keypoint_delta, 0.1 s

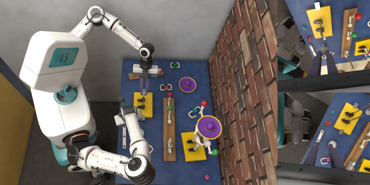R -44 1258 437, -5 99 15, 95 0 30, 34. L 42 1239 612, -3 89 -45, 100 1 -6, 16. Base. Camera 1474, 1 90 44, 100 -1 0

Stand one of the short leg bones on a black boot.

R500500500 L498509496490498501521499497
